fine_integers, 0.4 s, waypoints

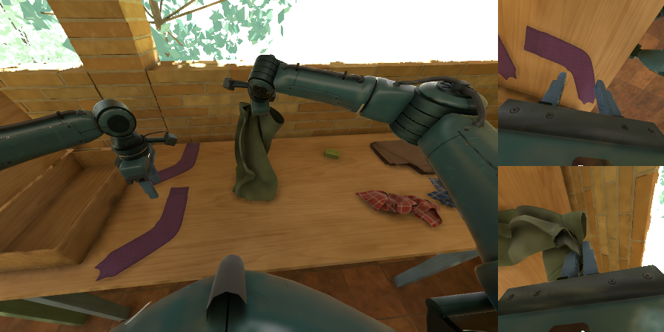R 670 -80 363, 77 -1 -64, 64 2 77, 8. L 449 233 230, 0 0 -100, -98 -18 0, 49. Base. Head -5 42. Camera 113 -7 590, 74 -7 -67, -9 -100 0
67036,-7960,36258,16778,17067,7852,788,44885,23305,22984,24157,-20055,20,4924,0,0,0,-892,7325

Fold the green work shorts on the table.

71501,-7964,31796,16349,16676,8307,446,44916,22571,22309,24159,-20052,34,4924,10,6,1,-894,7325
